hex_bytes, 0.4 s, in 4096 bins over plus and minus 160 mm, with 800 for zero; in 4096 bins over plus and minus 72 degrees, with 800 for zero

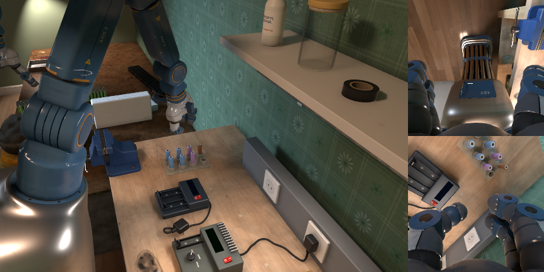R -60 520 888, 13 95 30, 42 -32 85, 23, tips 0 -22 115, 15 23 117, -15 23 117. L -604 405 920, 0 100 0, 94 0 35, 115, tips 0 72 116, 15 -71 117, -15 -71 117. Camera 787, 1 54 84, 100 -1 0

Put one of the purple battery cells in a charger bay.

99894BB8A731770BA0E1680077084B800864835800864835800800800800800800000800800800800800800800800800
